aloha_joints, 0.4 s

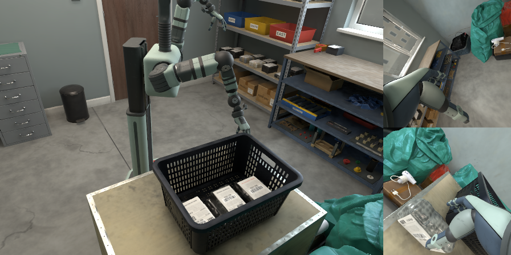R joints 114 -4 32 99 62 2 61, 502 -168 138, 0 0 -100, 56 -83 0, 81, tips 12 -9 103, 18 88 104, 3 89 105, -10 89 102. L joints 170 -5 -83 100 -79 -41 -7, 324 433 559, 0 0 -100, -100 0 0, 81, tips 13 10 103, 18 -89 104, 3 -89 105, -11 -90 102. Torso joints 685. Base. Camera 284 -1326 927, -5 84 -55, 100 8 4
[2.962, -0.085, -1.456, 1.751, -1.374, -0.720, -0.124, 1.00, 0.013, 0.010, 0.103, 0.018, -0.089, 0.104, 0.003, -0.089, 0.105, -0.011, -0.090, 0.102, 1.984, -0.065, 0.563, 1.729, 1.079, 0.033, 1.063, 1.00, 0.012, -0.009, 0.103, 0.018, 0.088, 0.104, 0.003, 0.089, 0.105, -0.010, 0.089, 0.102, 0.685, 0.000, 0.000, 0.000]

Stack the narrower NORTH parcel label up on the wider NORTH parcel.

[2.961, -0.085, -1.456, 1.751, -1.374, -0.720, -0.124, 1.00, 0.013, 0.010, 0.103, 0.018, -0.089, 0.104, 0.003, -0.089, 0.105, -0.011, -0.090, 0.102, 1.974, -0.068, 0.560, 1.719, 1.078, 0.032, 1.066, 1.00, 0.013, -0.009, 0.103, 0.018, 0.088, 0.104, 0.003, 0.089, 0.105, -0.010, 0.089, 0.102, 0.685, 0.000, 0.000, 0.000]
